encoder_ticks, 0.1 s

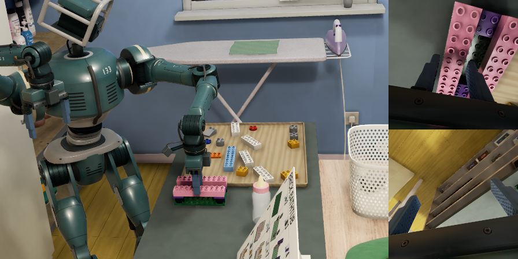R joints -31 139 51 93 130 -94 18, 433 -250 326, 1 0 -100, -35 94 -1, 110. L joints 93 21 -101 67 -84 82 -85, 572 133 59, 0 1 -100, -77 64 1, 41. Torso joints 365. Base. Camera 1961 -648 945, -80 45 -40, 52 85 -7
1692,3629,2624,3105,3529,979,2249,110,3103,2292,899,2805,1092,2986,1077,41,365,0,0,2048

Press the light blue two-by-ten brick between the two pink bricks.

1692,3628,2624,3106,3529,980,2250,110,3129,2305,909,2821,1104,3012,1097,41,366,0,0,2048
